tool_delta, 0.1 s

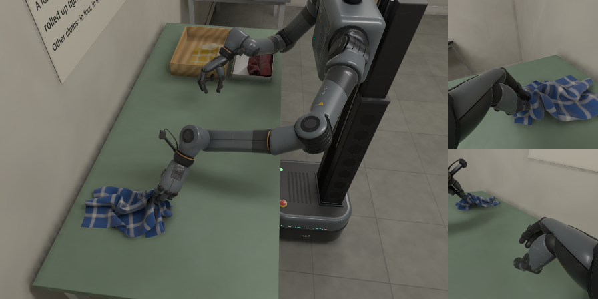R -44 820 1091, 0 90 -43, -98 -9 -17, 34, tips 17 22 124, 26 72 124, 6 72 124, -13 40 66. L -206 876 620, -49 87 4, 10 1 99, 0, tips 16 -37 125, 24 -51 125, 6 -49 126, -14 -43 56. Base. Camera 963, 1 73 68, 100 -1 0

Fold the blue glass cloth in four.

R500500500500500500501t500500500i500500500m500500500r500500500 L500507487497499505501t503476491i499513494m500511494r500500501 B500500500
